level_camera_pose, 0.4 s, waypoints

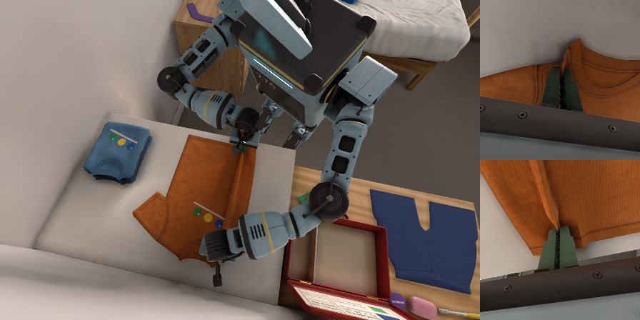R 56 893 484, -1 100 -1, -97 -1 23, 3. L -30 888 73, -2 100 -2, -97 -1 22, 4. Base. Camera 915, 4 90 44, 100 -5 0
R514723371499600499403499523003 L493722268498600498403499522004 B500500500

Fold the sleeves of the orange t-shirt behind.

R512719372495600498403496524000 L489716269499600499402499521000
